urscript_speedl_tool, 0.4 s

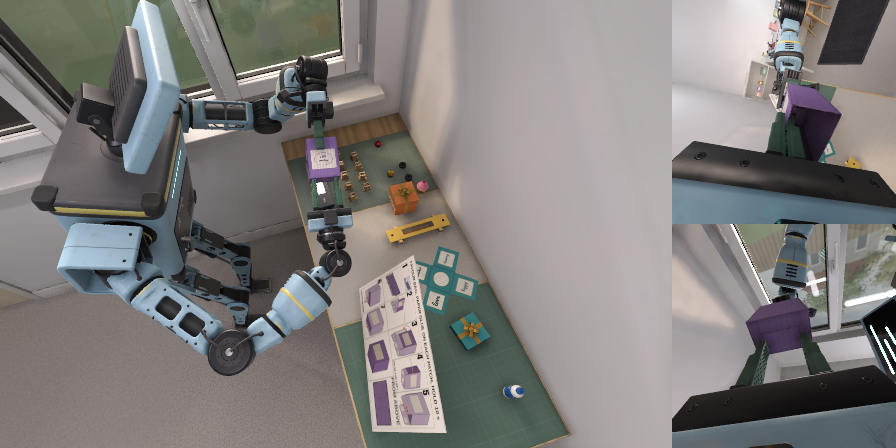R -72 721 520, -10 -37 92, -98 -10 -15, 45. L -82 672 606, 10 36 -93, -15 93 35, 0. Base. Camera 1142, -5 87 48, 100 6 0

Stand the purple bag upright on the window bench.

speedl(in_tool([0.000, 0.000, 0.000, 0.00, 0.00, 0.00]), a=5) # right
rq_move(150) # right
speedl(in_tool([0.000, 0.000, 0.000, 0.00, 0.00, 0.00]), a=5) # left
rq_move(255) # left
set_base([0.059, -0.033, -0.111])
